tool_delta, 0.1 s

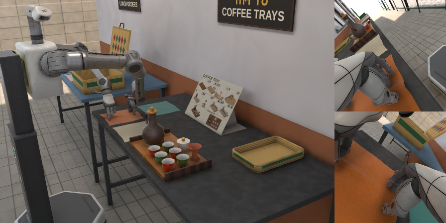R -274 811 2138, 1 100 1, -44 0 90, 42, tips 14 24 135, 26 84 135, 7 81 136, -11 43 71. L -424 811 2067, 0 100 0, -43 0 90, 35, tips 14 -23 135, 26 -85 136, 7 -62 136, -11 -43 72. Base. Camera 828, -1 36 93, 100 4 0

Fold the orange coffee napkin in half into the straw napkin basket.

R500499502500500500484t501505500i500500500m500498500r500500500 L501500503500500500482t501492500i500502500m500505500r500499499 B500500500
